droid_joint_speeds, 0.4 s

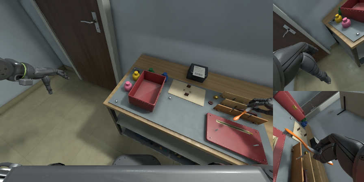R joints 38 115 -82 95 26 45 41, 353 -551 896, 50 6 -86, 70 55 45, 6, tips 12 29 104, 21 47 106, 5 48 105, -9 35 47, -18 35 43. L joints -11 80 23 120 83 -68 7, 441 369 958, 0 0 -100, -94 34 0, 81, tips 13 10 103, 18 -89 104, 3 -90 105, -11 -90 102, -24 -88 86. Torso joints 647. Base. Head 0 52. Camera 126 -1 1310, 62 0 -79, 0 -100 0

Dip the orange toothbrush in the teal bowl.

[0.32, 0.14, 0.02, 0.35, 0.34, -0.92, -0.19, 1.00, 0.000, 0.000, 0.000, 0.000, 0.000, 0.000, 0.000, 0.000, 0.000, 0.000, 0.000, 0.000, 0.000, 0.000, 0.000, 0.00, 0.00, 0.00, 0.00, 0.00, 0.00, 0.00, 0.00, 0.000, 0.000, 0.000, 0.000, 0.000, 0.000, 0.000, 0.000, 0.000, 0.000, 0.000, 0.000, 0.000, 0.000, 0.000, 0.000, 0.000, 0.000, 0.000, 0.00, 0.00]
